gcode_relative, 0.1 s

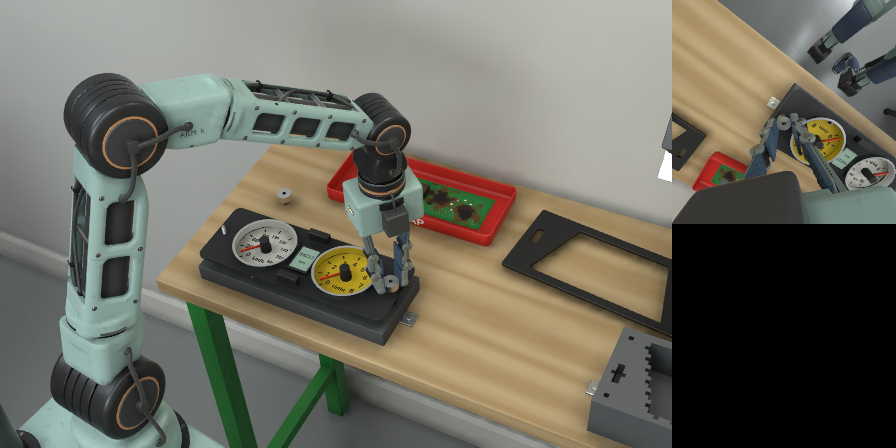R 435 -148 58, -1 0 -100, -84 54 0, 23. Base. Camera -358 -755 1163, 53 47 -70, 59 -80 -9

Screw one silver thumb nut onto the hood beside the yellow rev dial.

G91 G1 X0.0 Y0.0 Z0.0 A0.0 B0.0 C0.0 S36.0
